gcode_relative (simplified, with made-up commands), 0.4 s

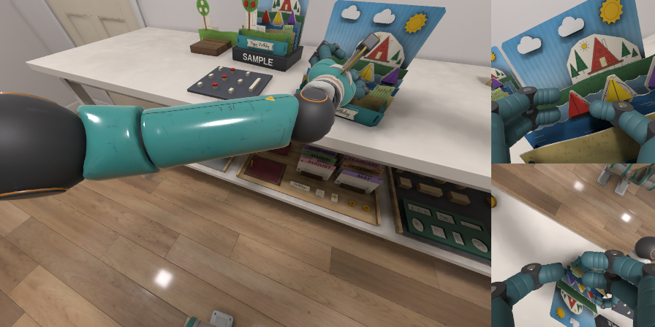R 436 -215 275, 0 0 -100, -48 88 0, 17, tips 0 -18 129, 12 16 131, -12 16 131. L 620 -58 84, 96 -27 0, -24 -87 -44, 28, tips 0 25 129, 12 -20 131, -12 -20 131. Base. Head 18 50. Camera 181 24 220, 61 20 -77, 31 -95 0

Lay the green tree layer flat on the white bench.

T2 G91 G1 X-2.5 Y1.2 Z1.1 A0.0 B0.0 C0.0 S27.7
T2 M100 (thumb) 0.0 -2.0 0.1
T2 M100 (index) 0.0 -1.0 0.0
T2 M100 (middle) 0.0 -1.7 -0.9
